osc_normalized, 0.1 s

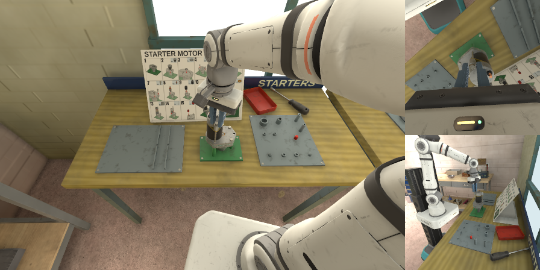R 366 209 200, 0 0 -100, 28 96 0, 16. Camera -3 167 605, 60 14 -79, 23 -97 0

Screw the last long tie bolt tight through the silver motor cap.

[0.000, 0.000, 0.000, -0.001, 0.001, 0.007, 1.00]
